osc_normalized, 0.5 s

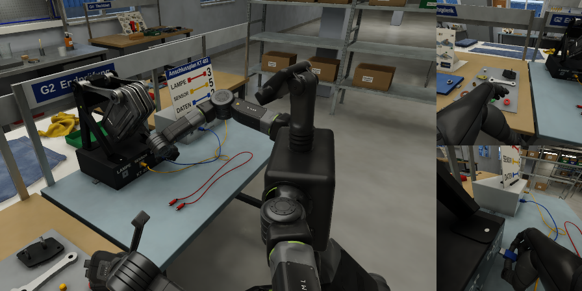R 600 -240 37, 43 -15 -89, -28 -96 3, 4, tips 18 33 106, 18 59 108, 7 45 62, -10 43 56, -22 42 51. L 380 371 171, 11 -63 -76, -98 -17 0, 96, tips 15 12 123, 21 -106 124, 4 -106 125, -13 -107 122, -28 -104 102. Base. Camera 20 753 757, 27 -82 -50, -95 -31 0

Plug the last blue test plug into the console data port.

[0.078, -0.020, 0.022, 0.001, -0.002, -0.005, 1.00, 0.000, 0.000, 0.000, 0.000, 0.000, 0.000, 0.000, 0.000, 0.000, 0.000, 0.000, 0.000, 0.000, 0.000, 0.000, 0.000, 0.000, 0.000, 0.000, 0.000, 0.000, -1.00, 0.000, 0.000, 0.000, 0.000, 0.000, 0.000, 0.000, 0.000, 0.000, 0.000, 0.000, 0.000, 0.000, 0.000, 0.000, 0.000, 0.000, 0.000]
